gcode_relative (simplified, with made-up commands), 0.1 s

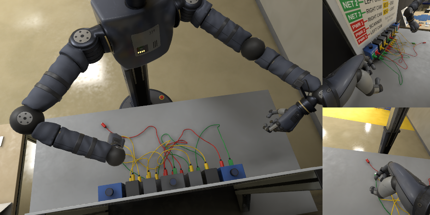R 351 -347 156, -9 -44 -89, -77 60 -21, 14, tips 15 26 124, 16 66 125, 6 44 74, -10 40 66, -21 40 60. L 620 291 297, -41 -25 -88, -52 86 0, 16, tips 17 -25 106, 17 -69 107, 7 -44 74, -10 -40 66, -22 -40 59. Base. Camera 666 -243 1108, -35 21 -91, 49 87 1

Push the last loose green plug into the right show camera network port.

T1 G91 G1 X-0.8 Y0.2 Z-3.1 A0.4 B0.3 C-4.0 S14.3
